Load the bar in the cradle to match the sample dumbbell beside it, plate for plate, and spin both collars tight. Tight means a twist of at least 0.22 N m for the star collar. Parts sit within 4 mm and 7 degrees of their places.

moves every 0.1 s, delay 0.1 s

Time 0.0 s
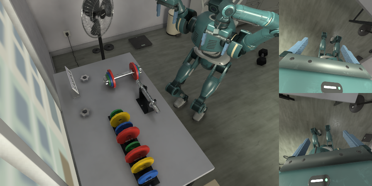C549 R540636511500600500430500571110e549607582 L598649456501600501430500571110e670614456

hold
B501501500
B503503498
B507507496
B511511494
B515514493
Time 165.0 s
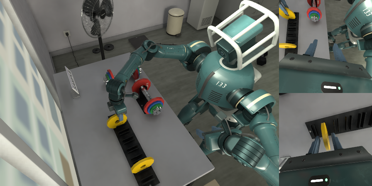C549 R476696381500600500544500410038e511643448 L561654339486571569598500520052e624665293

R505461502
R509456504
R511454506
R512457506
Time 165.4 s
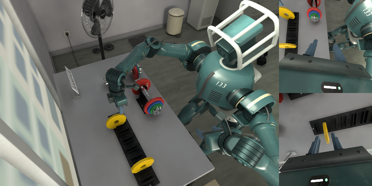C549 R477681382500600500544500410038e514637447 L561654339486571569598500520052e624665293

R511463505
R508472504
R506480503
R503489501
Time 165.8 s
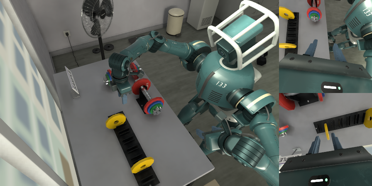C549 R482665384500600500544500410038e518630448 L561654339486571569598500520052e624665293

hold
hold
hold
hold
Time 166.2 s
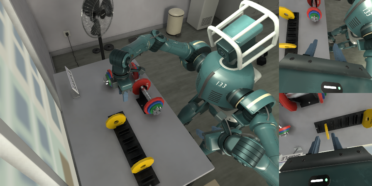C549 R483662384500600500544500410038e519629447 L561654339486571569598500520052e624665293

hold
R499501500
hold
hold
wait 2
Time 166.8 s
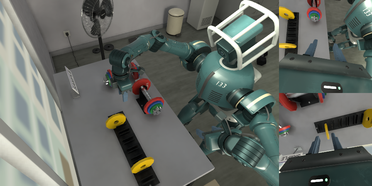C549 R482662384500600500544500410038e519629447 L561654339486571569598500520052e624665293

hold
hold
hold
hold
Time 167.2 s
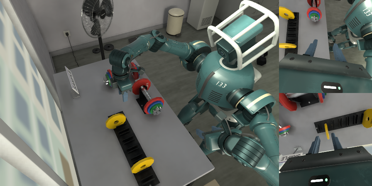C549 R482663384500600500544500410038e519629447 L561654339486571569598500520052e624665293

hold
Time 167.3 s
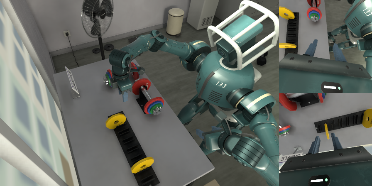C549 R482662384500600500544500410038e519629447 L561654339486571569598500520052e624665293

hold
hold
hold
hold
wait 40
done
